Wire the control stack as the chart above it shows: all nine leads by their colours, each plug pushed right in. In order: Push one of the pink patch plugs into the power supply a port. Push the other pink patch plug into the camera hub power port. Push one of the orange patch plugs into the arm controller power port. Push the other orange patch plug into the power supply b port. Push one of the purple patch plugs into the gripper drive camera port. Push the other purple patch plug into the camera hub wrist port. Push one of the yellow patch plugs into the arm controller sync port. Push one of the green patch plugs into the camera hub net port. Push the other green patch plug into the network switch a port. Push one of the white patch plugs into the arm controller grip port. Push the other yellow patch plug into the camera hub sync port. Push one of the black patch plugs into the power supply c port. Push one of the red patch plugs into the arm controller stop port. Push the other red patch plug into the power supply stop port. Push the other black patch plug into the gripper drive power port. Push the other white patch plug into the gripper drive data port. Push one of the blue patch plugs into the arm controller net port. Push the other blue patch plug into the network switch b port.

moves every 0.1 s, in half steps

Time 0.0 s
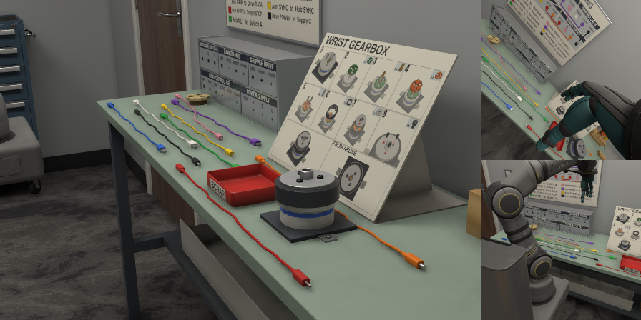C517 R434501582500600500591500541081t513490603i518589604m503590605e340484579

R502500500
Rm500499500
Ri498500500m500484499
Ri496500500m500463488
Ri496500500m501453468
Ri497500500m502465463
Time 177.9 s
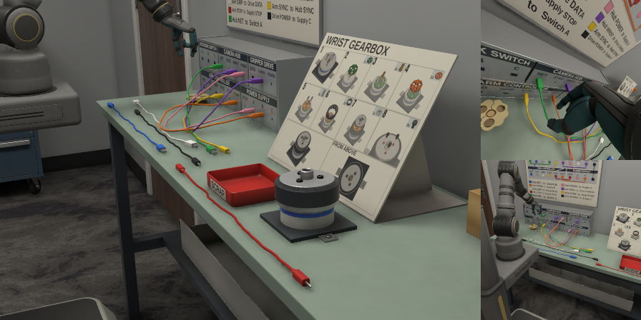C517 R460564716504600506594498465013t513521604i513557605m505537562e389478668

R491502496477464506500
R489502496477464506500
R489504496476462504500
R489504496478462501500
R489504496477462499500
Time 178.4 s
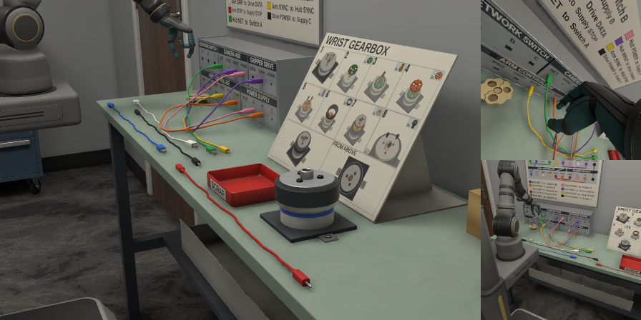C517 R457565715502599488600497495013t513521604i513557605m505537562e389478666

R489504496477464499500
R489504496477464497500
R489504498477462497500
R487504497478462495500
R487504497480464494500
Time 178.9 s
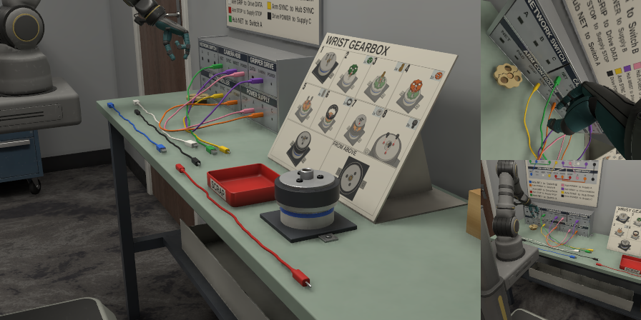C517 R454566714511595471597497526013t513521604i513557605m505537562e387477666

R489504496484470494500
R493502498488480495500
R496500499493488498500
hold
hold
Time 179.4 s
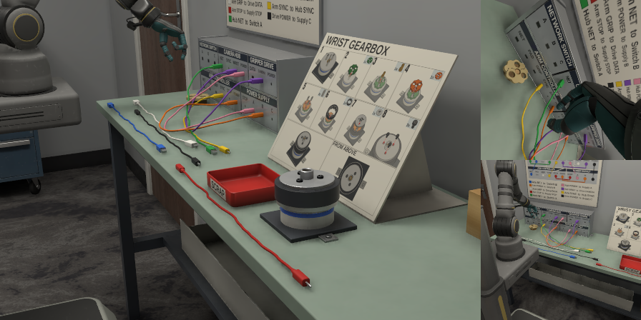C517 R453566714518593466592497538013t513521604i513557605m505537562e386476665

hold
B499501500
B492504500
B478510500
B464517500
B455521499
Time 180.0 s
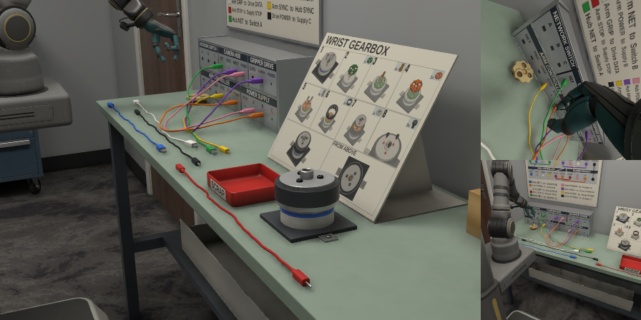C517 R445566714517593466592497538013t513521604i513557605m505537562e377476665

B454522499
B459519500
B469514500
B484507500
hold
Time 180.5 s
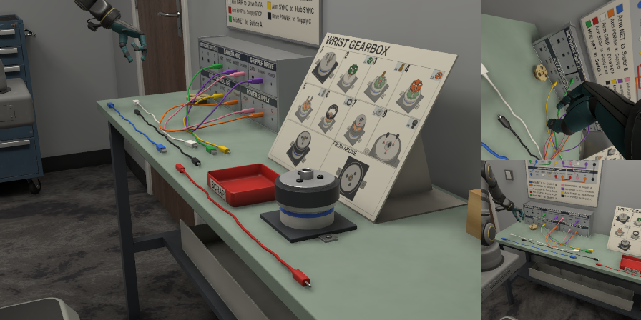C517 R423566715518593466592496538013t513521604i513557605m505537562e357476666

hold
hold
R498498499
hold
hold
hold
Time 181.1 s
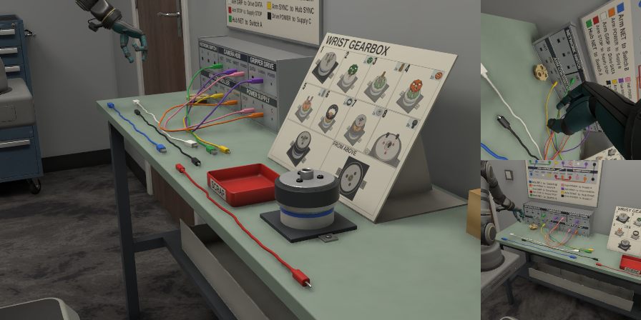C517 R424566715517593466592497538013t513521604i513557605m505537562e357476666

R523500458
R544502417
R563502386
R569502387
R572502388
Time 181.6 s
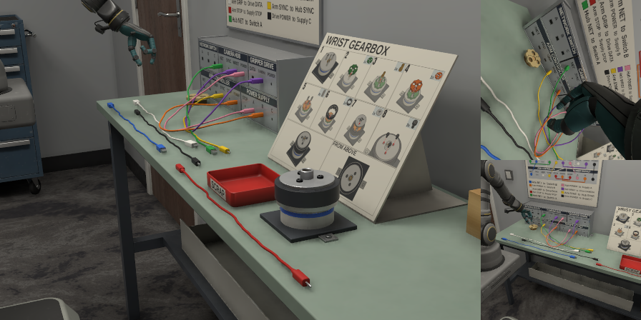C517 R434567698517593467592497538013t513521604i513557605m505537562e357474660

R572502388
R567502385
R563502384
R552502381
R544502376
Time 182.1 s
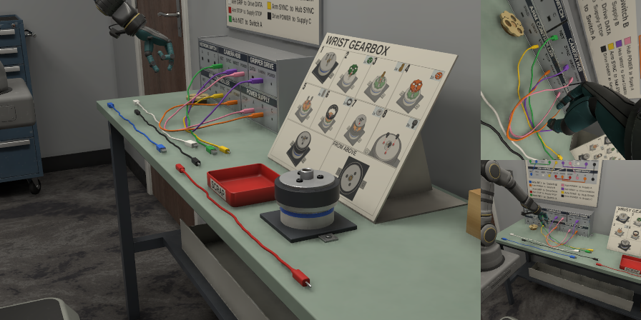C517 R449567671517593467592497538013t513521604i513557605m505537562e360474654

R545502378
R552502381
R559502385
R561502385
R561502385
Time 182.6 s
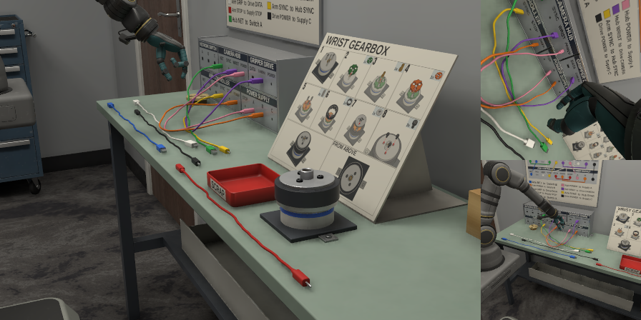C517 R460569644517593466592497538013t513521604i513557605m505537562e367477643

R560502381
R558506381e526554370
R557514386e522570369
R551534397e522580386
R545556413e523590406
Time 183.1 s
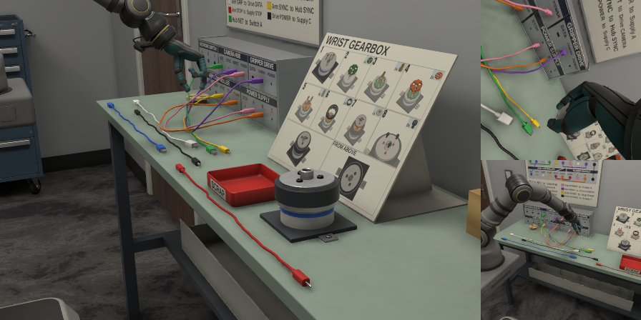C517 R473572618517593467592497538013t513521604i513557605m505537562e374490615

R535576430e526588430
R530584444e522586447
R521576458e519580458
R516560472e504580456
R508534484e498558466
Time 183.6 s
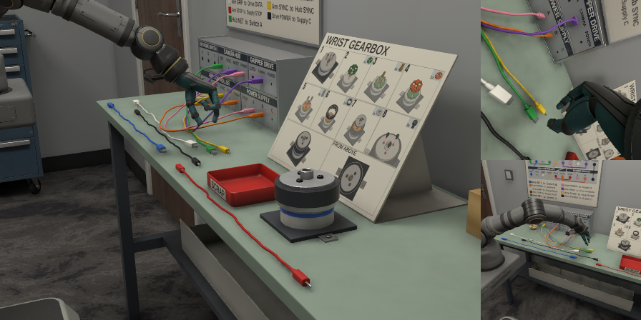C517 R479588606517593467592497538013t513521604i513557605m505537562e378510601

R504514493500500498500
hold
hold
hold
R499524506
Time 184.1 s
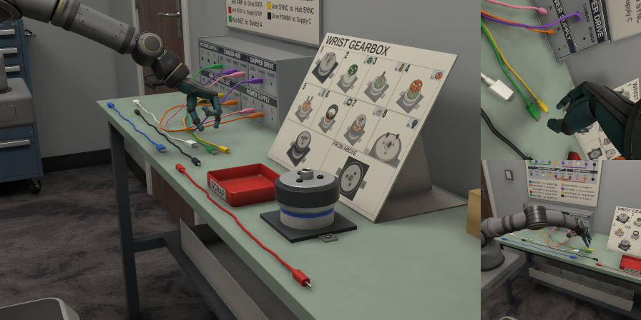C517 R480590605518593467592496538013t513521604i513557605m505537562e378514599

R496548509
R496560511
R496554509
R497544505
R499534504
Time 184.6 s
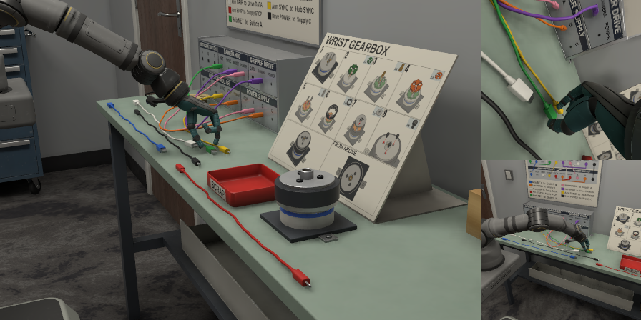C517 R479602606517593467592496538013t513521604i513557605m505537562e381518600

R500520502
hold
hold
hold
Rt501504500i500497500
hold
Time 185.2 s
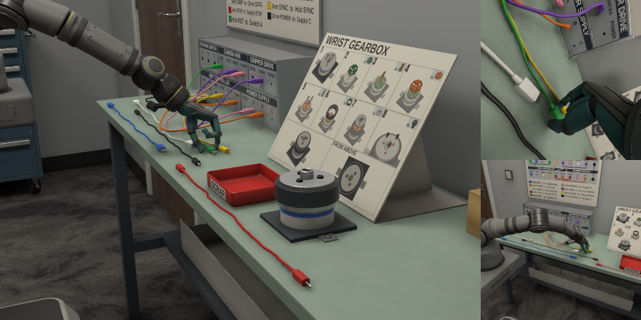C517 R479604607517593466592496538012t512522604i513556605m505537562e382519600

Rt501504500i500496500
Rt501505500i500496500
Ri500496500
Rt501505500i500496500
Rt501505500i500496500
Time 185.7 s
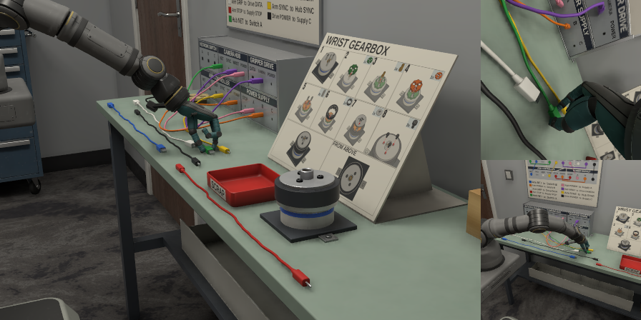C517 R479604607517593466592496538006t511525605i513551606m505537562e382519600

Ri499500500
Rt502511497i501491497
Rt503520492i503482492m500500497
Rt505527488i505475487
Rt505525489
R502496500t505526489i505475488m500500497
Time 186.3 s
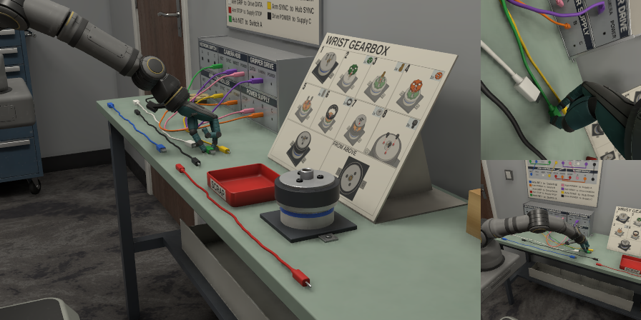C517 R479604607518593467592496538003t511528604i513549605m505537559e382520600

R502486500i505476488
R502472500t504523491i504478490m500500497
R500458500t503515495i502486495e487478497
R498460500t503512496i502489496m500500498
R498474500m501500498
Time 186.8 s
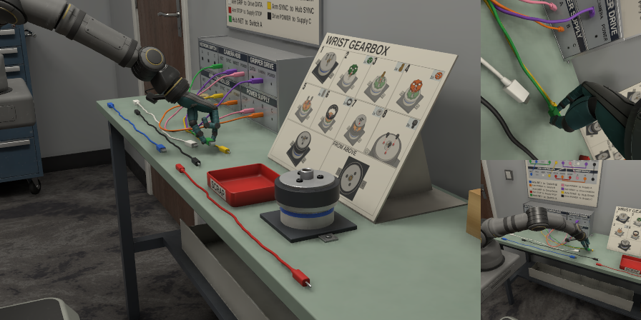C517 R479598606518593466592496538004t511527604i513549605m505537556e380516600

R500490502m501500498
Rm500500498
hold
hold
R490498500503486495500
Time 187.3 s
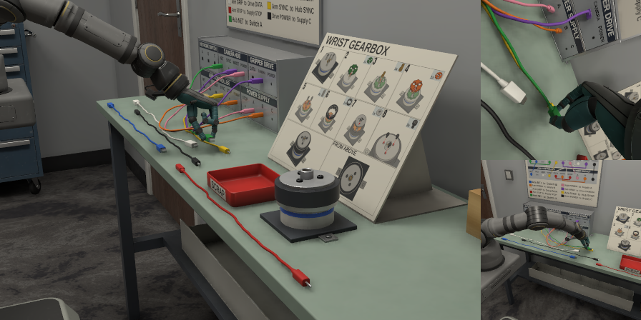C517 R479597607518593467592496539004t512527604i514549605m505537553e380515600

R481500505502474489500e484482492
R481508505503470485500e509446539
R484500502504472489500e530426575
R487488497506476490500e518448551
R481488496506476490500
